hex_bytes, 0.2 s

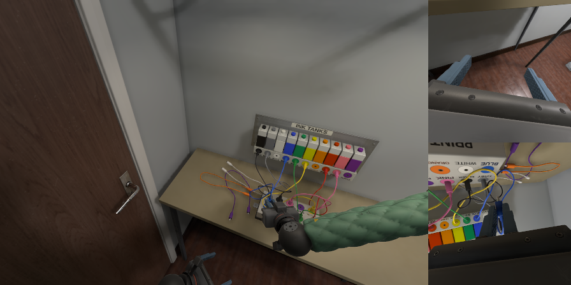R 211 674 438, -6 49 87, -100 0 -7, 13. L 20 859 274, 74 50 45, 52 0 -85, 100. Base. Camera 1672, 0 65 76, 100 0 0

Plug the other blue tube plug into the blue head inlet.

8B97B88EE7A97AB7D7FED802804801800800800174800800800
